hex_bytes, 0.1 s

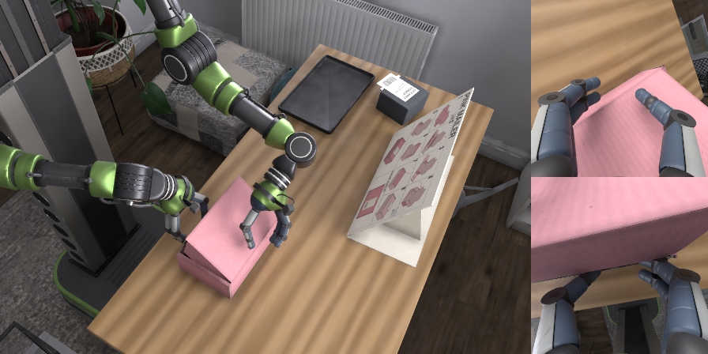R -144 1013 597, 30 94 -18, -62 5 -79, 52, tips 0 -35 146, 12 34 147, -12 34 146. L 26 994 550, -10 83 -55, -87 -34 -37, 48, tips 0 31 145, 12 -34 147, -12 -34 147. Base. Camera 1900, 3 80 60, 100 -3 0

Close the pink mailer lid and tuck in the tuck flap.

8008008008008008009738008008008008008008008008007D882A7938407CF74496E800811800800800800800800800800800800
